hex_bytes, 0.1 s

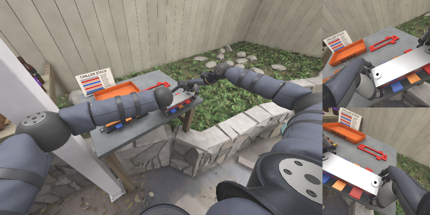R 158 429 549, -24 96 -16, -57 -1 82, 35, tips 15 12 124, 14 79 125, 7 45 63, -11 43 56, -22 42 51. L 2 428 441, 24 95 18, 57 1 -82, 35, tips 15 -13 125, 15 -80 126, 7 -45 63, -10 -42 56, -22 -41 51. Base. Camera 465, 0 69 73, 100 0 0

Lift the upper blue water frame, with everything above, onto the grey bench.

7F77FA81F800800800CB38008008008008008008008008008008008008008008007ED802818800800800CC1800800800800800800800800800800800800800800800800800800
